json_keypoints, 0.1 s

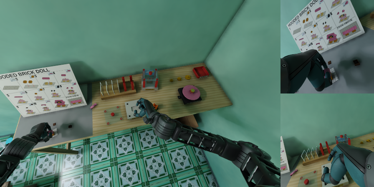R 471 -44 920, 31 67 -67, 91 -42 0, 13, tips 18 27 106, 18 67 108, 7 43 74, -10 40 66. L 489 487 793, 4 0 -100, -96 -29 -4, 5, tips 18 -33 107, 18 -59 108, 6 -45 63, -10 -43 56. Base. Head -13 60. Camera 225 -15 1515, 49 -11 -87, -23 -97 0
{"right": {"points": [433.4, -124.4, 1000.6, 456.1, -36.7, 920.3, 485.8, -50.7, 920.1], "thumb": [17.7, 27.3, 106.5], "index": [17.7, 66.9, 107.5], "middle": [6.5, 43.5, 74.0], "ring": [-10.2, 40.5, 66.0]}, "left": {"points": [483.5, 486.9, 912.5, 477.0, 483.8, 792.1, 500.6, 490.9, 793.2], "thumb": [17.8, -32.5, 106.5], "index": [18.2, -59.3, 107.6], "middle": [6.3, -45.2, 63.0], "ring": [-10.2, -43.2, 55.5]}, "base": [0.0, 0.0, 0.000], "head": [-0.227, 1.048]}

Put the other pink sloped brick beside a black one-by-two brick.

{"right": {"points": [433.3, -124.4, 1000.5, 456.0, -36.6, 920.1, 485.8, -50.6, 920.0], "thumb": [17.7, 26.7, 106.3], "middle": [6.5, 43.5, 74.1], "ring": [-10.2, 40.5, 66.1]}, "left": {"points": [484.2, 487.2, 912.9, 479.9, 484.9, 792.6, 499.1, 490.5, 793.4], "thumb": [17.8, -36.0, 105.0], "index": [19.5, -52.7, 104.0], "middle": [6.4, -45.3, 63.1], "ring": [-10.2, -42.4, 56.2]}}
